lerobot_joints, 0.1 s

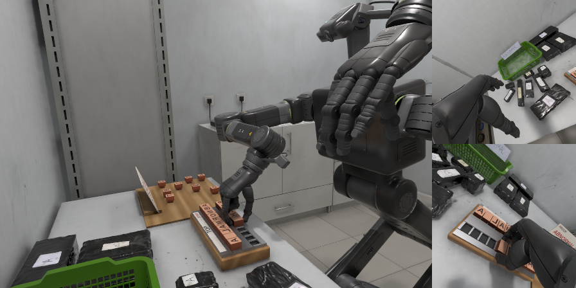R joints 90 14 -90 103 44 -91 91, 507 34 55, 0 0 -100, 100 -5 0, 17, tips 15 25 124, 16 68 125, 6 45 62, -10 43 56, -22 42 51. L joints 120 70 -73 97 85 -92 26, 497 398 335, 0 0 -100, -100 0 0, 96, tips 15 12 123, 21 -106 124, 4 -106 125, -13 -107 122, -28 -104 102. Torso joints 183. Base. Camera 808 664 415, -36 -91 -21, -92 38 -5
{"right_j1.pos": 90.5, "right_j2.pos": 13.5, "right_j3.pos": -89.8, "right_j4.pos": 102.7, "right_j5.pos": 44.1, "right_j6.pos": -91.1, "right_j7.pos": 91.4, "right_grip.pos": 18, "right_thumb_x.pos": 15.0, "right_thumb_y.pos": 24.7, "right_thumb_z.pos": 124.0, "right_index_x.pos": 16.2, "right_index_y.pos": 68.4, "right_index_z.pos": 125.4, "right_middle_x.pos": 6.5, "right_middle_y.pos": 45.3, "right_middle_z.pos": 62.4, "right_ring_x.pos": -10.1, "right_ring_y.pos": 43.1, "right_ring_z.pos": 55.8, "right_little_x.pos": -22.1, "right_little_y.pos": 42.1, "right_little_z.pos": 50.5, "left_j1.pos": 120.3, "left_j2.pos": 70.4, "left_j3.pos": -73.1, "left_j4.pos": 97.3, "left_j5.pos": 84.9, "left_j6.pos": -92.4, "left_j7.pos": 26.0, "left_grip.pos": 100, "left_thumb_x.pos": 15.1, "left_thumb_y.pos": 12.0, "left_thumb_z.pos": 123.1, "left_index_x.pos": 21.1, "left_index_y.pos": -105.7, "left_index_z.pos": 124.2, "left_middle_x.pos": 4.0, "left_middle_y.pos": -106.2, "left_middle_z.pos": 125.3, "left_ring_x.pos": -12.5, "left_ring_y.pos": -106.9, "left_ring_z.pos": 121.6, "left_little_x.pos": -28.1, "left_little_y.pos": -104.4, "left_little_z.pos": 102.2, "t1.pos": 182.8, "forward.pos": 0.0, "left.pos": 0.0, "turn_left.pos": 0.0}

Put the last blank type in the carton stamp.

{"right_j1.pos": 91.6, "right_j2.pos": 13.9, "right_j3.pos": -88.4, "right_j4.pos": 103.3, "right_j5.pos": 45.6, "right_j6.pos": -92.3, "right_j7.pos": 90.6, "right_grip.pos": 24, "right_thumb_x.pos": 15.1, "right_thumb_y.pos": 20.7, "right_thumb_z.pos": 124.0, "right_index_x.pos": 15.8, "right_index_y.pos": 73.3, "right_index_z.pos": 125.4, "right_middle_x.pos": 6.5, "right_middle_y.pos": 44.2, "right_middle_z.pos": 68.0, "right_ring_x.pos": -10.1, "right_ring_y.pos": 41.5, "right_ring_z.pos": 59.8, "right_little_x.pos": -21.6, "right_little_y.pos": 40.0, "right_little_z.pos": 54.1, "left_j1.pos": 120.3, "left_j2.pos": 70.5, "left_j3.pos": -73.1, "left_j4.pos": 97.3, "left_j5.pos": 84.9, "left_j6.pos": -92.5, "left_j7.pos": 26.0, "left_grip.pos": 100, "left_thumb_x.pos": 15.1, "left_thumb_y.pos": 12.0, "left_thumb_z.pos": 123.1, "left_index_x.pos": 21.1, "left_index_y.pos": -105.7, "left_index_z.pos": 124.2, "left_middle_x.pos": 4.0, "left_middle_y.pos": -106.2, "left_middle_z.pos": 125.3, "left_ring_x.pos": -12.5, "left_ring_y.pos": -106.9, "left_ring_z.pos": 121.6, "left_little_x.pos": -28.1, "left_little_y.pos": -104.4, "left_little_z.pos": 102.2, "t1.pos": 183.0, "forward.pos": -0.1, "left.pos": -0.1, "turn_left.pos": 0.0}
